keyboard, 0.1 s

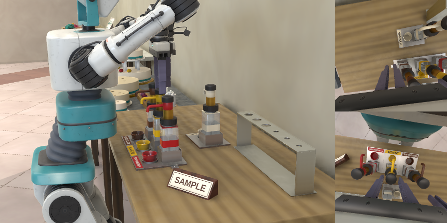R -34 321 1546, 0 100 0, -23 0 97, 53. L -14 342 1744, 0 100 0, 23 0 -97, 16. Base. Camera 1364, -1 25 97, 100 3 0

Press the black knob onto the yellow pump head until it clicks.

R> r6
